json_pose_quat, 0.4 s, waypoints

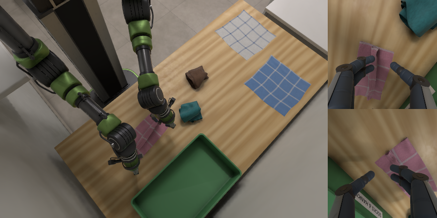R 534 -204 854, -5 2 -100, -89 46 5, 34, tips 0 -26 145, 12 25 147, -12 25 146. L 487 4 853, -9 -2 -100, 96 25 -9, 34, tips 0 26 145, 12 -25 147, -12 -25 146. Base. Camera 675 -167 1750, -24 23 -94, 68 74 1
{"right": {"position": [0.534, -0.204, 0.854], "rotation": [0.014, 0.519, -0.854, -0.023], "gripper": 0.034, "thumb": [0.000, -0.026, 0.145], "index": [0.012, 0.025, 0.147], "middle": [-0.012, 0.025, 0.146]}, "left": {"position": [0.487, 0.004, 0.853], "rotation": [0.030, -0.610, -0.791, 0.037], "gripper": 0.034, "thumb": [0.000, 0.026, 0.145], "index": [0.012, -0.025, 0.147], "middle": [-0.012, -0.025, 0.146]}, "base": [0.000, 0.000, 0.000]}

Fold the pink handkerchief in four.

{"right": {"position": [0.534, -0.205, 0.868], "rotation": [0.001, 0.502, -0.865, -0.001], "thumb": [0.000, -0.027, 0.146], "index": [0.012, 0.026, 0.147], "middle": [-0.012, 0.026, 0.147]}, "left": {"position": [0.490, 0.004, 0.867], "rotation": [0.023, -0.611, -0.791, 0.029], "thumb": [0.000, 0.027, 0.146], "index": [0.012, -0.025, 0.146], "middle": [-0.012, -0.026, 0.146]}}
